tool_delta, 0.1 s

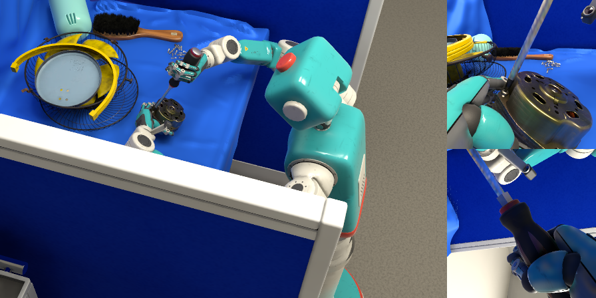R -67 1247 1116, -90 -41 -14, 10 11 -99, 0, tips 10 32 78, 14 32 80, 3 25 76, -8 31 78, -18 31 71. L -87 1412 1105, 58 61 54, 55 19 -81, 63, tips 10 19 75, 13 -69 82, 3 -72 82, -8 -68 81, -19 -66 68. Camera 1457, 4 81 58, 100 -4 0

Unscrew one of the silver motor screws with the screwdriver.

R501505500489498499501t506523485i498482488m500500501r500501500l499498499 L501501501500500500500t499494503i501510502m500509501r500506501
